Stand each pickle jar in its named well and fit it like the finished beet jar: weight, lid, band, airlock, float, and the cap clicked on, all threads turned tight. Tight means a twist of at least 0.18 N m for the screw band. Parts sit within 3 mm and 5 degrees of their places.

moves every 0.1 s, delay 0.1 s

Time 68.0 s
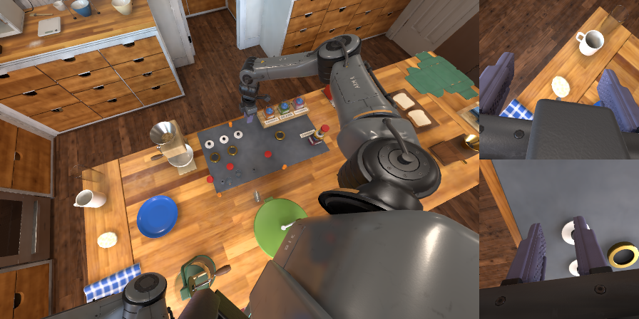C569 R508687380500600500536500407032e565580353 L342606213442571541558500582094e440629203 E446569

R454506478
R454505479
R454506478
R455507478
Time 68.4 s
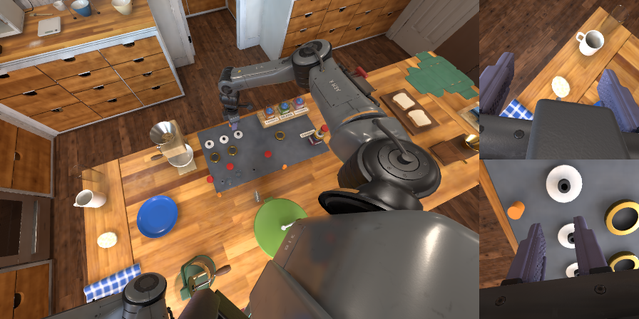C569 R485690369500600500536500407032e544584351 L342606213442571541558500582094e440629203 E446569

R455509478
R456510478
R458512479
R463514482
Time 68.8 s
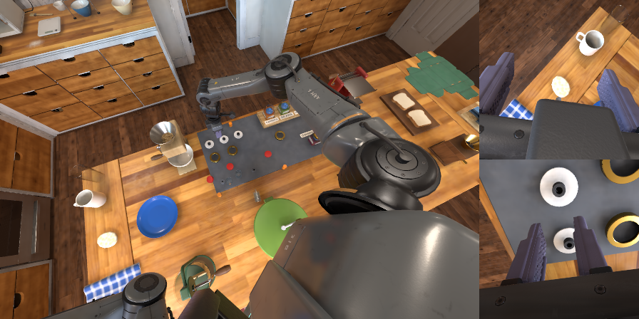C569 R465694359500600499536499407032e525590343 L342606213442570541558500582094e440629203 E446569

R475514488
R487513494
R496508498
R499502500
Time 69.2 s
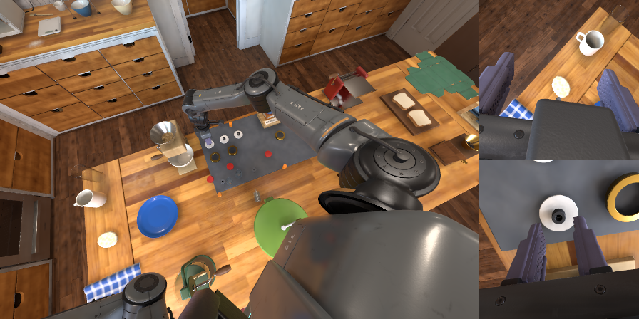C569 R456700355501600499536499407032e517594338 L342606213442570541558500582094e440629203 E446569

hold
hold
hold
hold
R500504500
